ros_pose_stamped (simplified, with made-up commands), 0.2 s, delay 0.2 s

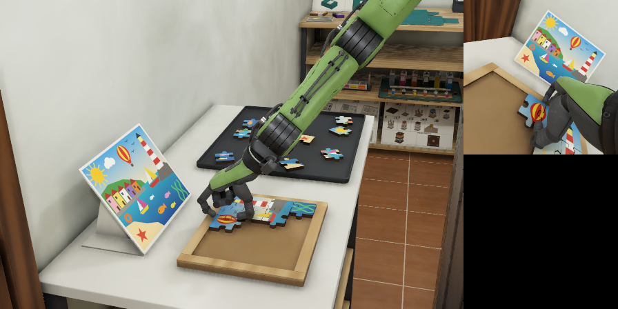R 362 -601 21, 4 -2 -100, 5 -100 2, 29, tips 16 18 107, 16 78 110, 6 45 62, -10 43 56. Base. Camera 1325 -248 623, -86 -30 -40, -32 95 -3
pose: {position: {x: 0.3616, y: -0.6013, z: 0.0209}, orientation: {x: 0.999, y: 0.024, z: 0.020, w: 0.009}}
gripper: {position: 0.0288}
thumb: {thumb_x: 0.0157, thumb_y: 0.0175, thumb_z: 0.1069}
index: {index_x: 0.0161, index_y: 0.0780, index_z: 0.1103}
middle: {middle_x: 0.0064, middle_y: 0.0448, middle_z: 0.0624}
ring: {ring_x: -0.0099, ring_y: 0.0429, ring_z: 0.0556}
base: {forward: 0.0000, left: 0.0000, turn_left: 0.000}

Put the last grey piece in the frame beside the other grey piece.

pose: {position: {x: 0.3617, y: -0.6017, z: 0.0298}, orientation: {x: 0.999, y: 0.024, z: 0.019, w: 0.015}}
gripper: {position: 0.0296}
thumb: {thumb_x: 0.0162, thumb_y: 0.0159, thumb_z: 0.1079}
index: {index_x: 0.0161, index_y: 0.0777, index_z: 0.1080}
middle: {middle_x: 0.0064, middle_y: 0.0435, middle_z: 0.0727}
ring: {ring_x: -0.0099, ring_y: 0.0403, ring_z: 0.0640}
